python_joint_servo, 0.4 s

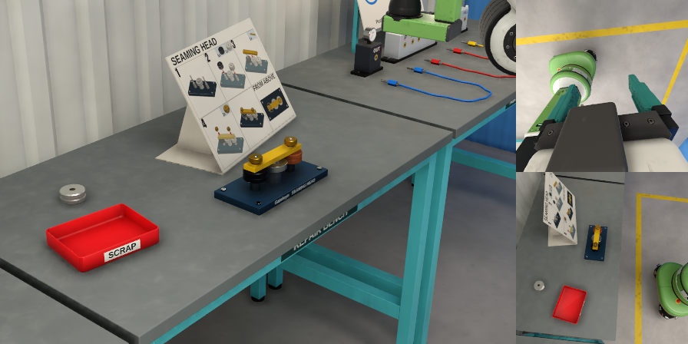R joints -25 -66 101 139 82 -115 -20, 280 -379 252, 0 0 -100, 0 -100 0, 94. Torso joints 483. Base. Camera 30 1201 797, 49 -76 -43, -84 -55 1
arm.servo_j([-0.434, -1.160, 1.771, 2.421, 1.432, -2.005, -0.358])
arm.gripper.move(0.094)
torso.move(0.483)
base.move(0.000, 0.000, 0.000)

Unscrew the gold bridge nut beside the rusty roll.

arm.servo_j([-0.437, -1.160, 1.770, 2.420, 1.430, -2.005, -0.357])
base.move(0.053, 0.019, 0.046)
